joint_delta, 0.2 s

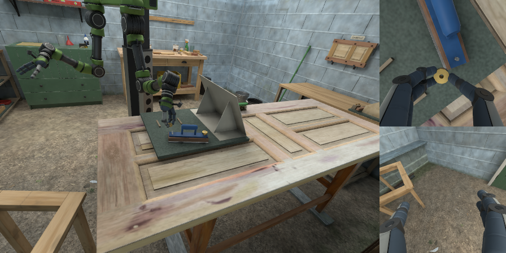R joints 10 2 124 55 -85 66, 596 -191 999, 83 12 -54, 14 -99 0, 126, tips 0 -75 146, 12 74 147, -12 74 147. L joints 73 18 100 28 -88 125, 268 723 891, -5 16 -99, 97 26 -1, 19, tips 0 18 144, 12 -19 146, -12 -18 146. Torso joints 584. Base. Camera 899 1270 1373, -72 -47 -51, -59 80 10

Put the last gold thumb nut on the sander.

L460503504422550613485t500491497i500509497m500507497 B500500500
